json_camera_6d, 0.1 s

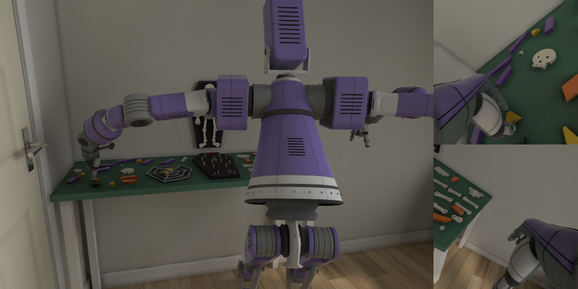R 653 -13 1318, -1 97 25, -14 -25 96, 72, tips 15 -12 123, 15 106 124, 6 44 74, -10 40 66. L -526 136 1240, -9 97 21, 35 23 -91, 14, tips 15 -26 125, 15 -67 126, 7 -43 74, -10 -40 66. Base. Camera 469, 1 -97 -25
{"right": {"position": [0.653, -0.013, 1.318], "rotation": [-0.990, 0.026, -0.138, -0.140, -0.248, 0.958], "gripper": 0.072, "thumb": [0.015, -0.012, 0.123], "index": [0.015, 0.106, 0.124], "middle": [0.006, 0.044, 0.074], "ring": [-0.010, 0.040, 0.066]}, "left": {"position": [-0.526, 0.136, 1.240], "rotation": [0.934, 0.007, 0.358, 0.347, 0.230, -0.909], "gripper": 0.014, "thumb": [0.015, -0.026, 0.125], "index": [0.015, -0.067, 0.126], "middle": [0.007, -0.043, 0.074], "ring": [-0.010, -0.040, 0.066]}, "base": [0.000, 0.000, 0.000]}

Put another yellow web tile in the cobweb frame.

{"right": {"position": [0.653, -0.013, 1.318], "rotation": [-0.990, 0.026, -0.138, -0.140, -0.249, 0.958], "gripper": 0.072, "thumb": [0.015, -0.012, 0.123], "index": [0.015, 0.106, 0.124], "middle": [0.006, 0.043, 0.075], "ring": [-0.010, 0.040, 0.066]}, "left": {"position": [-0.526, 0.145, 1.243], "rotation": [0.934, 0.007, 0.358, 0.347, 0.231, -0.909], "gripper": 0.007, "thumb": [0.015, -0.032, 0.125], "index": [0.016, -0.059, 0.126], "middle": [0.006, -0.043, 0.074], "ring": [-0.010, -0.040, 0.066]}, "base": [0.000, 0.000, 0.000]}
